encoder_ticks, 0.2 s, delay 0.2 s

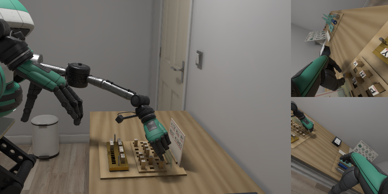R joints -35 70 87 117 90 -98 7, 338 -480 339, 0 0 -100, 100 0 0, 96, tips 15 -12 123, 21 106 124, 4 106 125, -13 107 122, -28 104 102. L joints 88 -2 -94 41 101 -39 -59, 663 -122 67, 42 3 -91, -7 100 0, 8, tips 15 -30 124, 15 -64 126, 6 -43 74, -10 -41 66, -21 -39 59. Torso joints 239. Base. Camera 470 -1180 579, 11 96 -26, 99 -11 4
1649,2845,3039,3379,3072,935,2129,96,15,-12,123,21,106,124,4,106,125,-13,107,122,-28,104,102,3048,2022,982,2510,3202,1605,1374,8,15,-30,124,15,-64,126,6,-43,74,-10,-41,66,-21,-39,59,239,0,0,2048

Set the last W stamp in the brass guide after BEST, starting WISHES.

1649,2845,3039,3379,3072,935,2129,96,15,-12,123,21,106,124,4,106,125,-13,107,122,-28,104,102,3044,2023,981,2511,3197,1611,1375,9,15,-30,124,15,-63,126,6,-43,74,-10,-41,66,-21,-39,59,239,0,0,2048
